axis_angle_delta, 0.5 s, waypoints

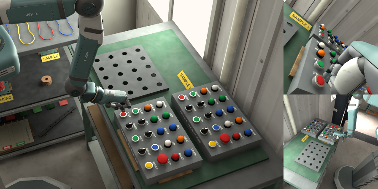R 452 -194 97, 26 -14 -96, 84 -45 29, 0, tips 21 44 80, 18 46 124, 6 44 74. Camera -113 -1072 1276, 41 56 -72, 82 -58 2

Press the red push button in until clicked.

position: -0.5 0.2 -2.5; rotation: 0.35 0.66 0.66 0.1; thumb: 0.0 0.1 0.0; index: 0.0 0.1 0.1; middle: 0.0 0.0 0.1
